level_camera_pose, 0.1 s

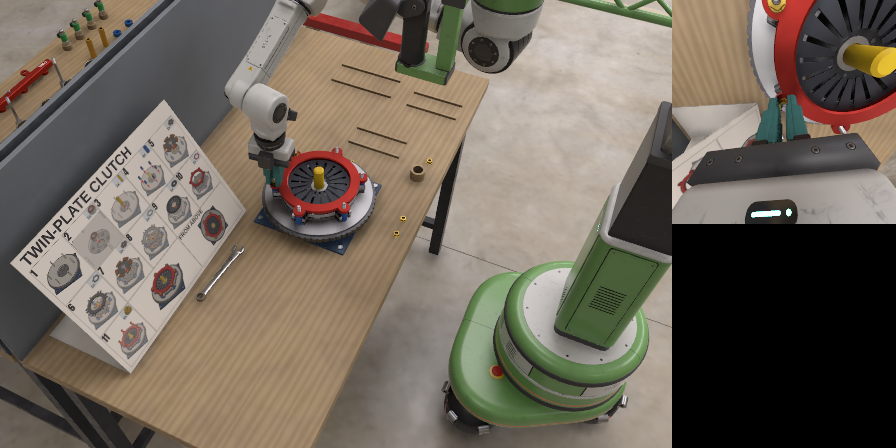R -143 1143 1036, 0 100 0, 95 0 -30, 12. Base. Camera 1250, 0 79 62, 100 0 0
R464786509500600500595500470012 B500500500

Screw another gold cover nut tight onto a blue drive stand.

R464786509500600500594500466000
